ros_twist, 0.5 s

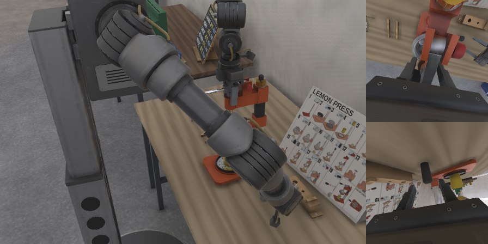R 475 -212 79, 22 79 -57, -96 27 0, 56. L 404 15 312, 0 0 -100, 8 -100 0, 50. Base. Camera 24 -1080 973, 16 82 -54, 97 -23 -6

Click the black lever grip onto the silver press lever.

right_twist: {linear: {x: 0.009, y: 0.035, z: -0.024}, angular: {x: -0.01, y: -0.02, z: 0.00}}
right_gripper: {position: 0.056}
left_twist: {linear: {x: 0.000, y: 0.000, z: 0.000}, angular: {x: 0.00, y: 0.00, z: 0.00}}
left_gripper: {position: 0.050}
cmd_vel: {linear: {x: 0.000, y: 0.000}, angular: {z: 0.000}}
